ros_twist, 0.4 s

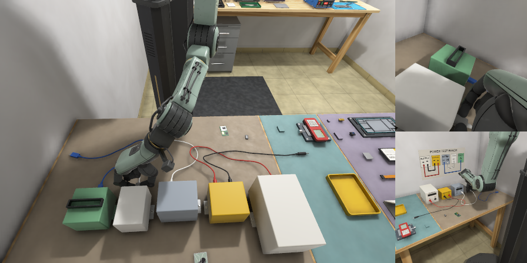R 187 -569 25, 13 -19 -97, -82 -57 0, 3, tips 22 40 129, 26 70 132, 8 54 75, -13 52 67. Base. Camera 453 -672 564, -33 56 -76, 84 54 3

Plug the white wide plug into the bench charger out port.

twist: {linear: {x: 0.000, y: 0.000, z: 0.000}, angular: {x: 0.00, y: 0.00, z: 0.00}}
gripper: {position: 0.000}
thumb: {thumb_x: 0.000, thumb_y: 0.007, thumb_z: -0.005}
index: {index_x: 0.001, index_y: -0.007, index_z: -0.005}
middle: {middle_x: 0.000, middle_y: 0.000, middle_z: 0.000}
ring: {ring_x: 0.000, ring_y: 0.000, ring_z: 0.000}
cmd_vel: {linear: {x: 0.000, y: 0.000}, angular: {z: -0.002}}
